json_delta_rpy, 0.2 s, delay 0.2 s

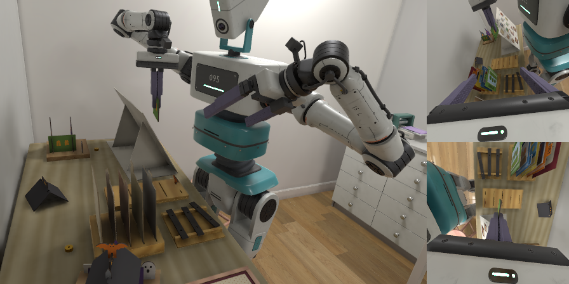R 302 -104 1142, 3 7 -100, 92 -39 0, 2. L 323 258 1204, 9 -79 -61, -96 9 -26, 128. Base. Camera 830 729 1398, -65 -67 -36, -74 67 10

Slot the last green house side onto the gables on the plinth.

{"right": {"position": {"x": 13.3, "y": -43.7, "z": 8.9}, "rotation": {"roll": 0.0, "pitch": 0.0, "yaw": -6.5}, "grip": 0.00}}
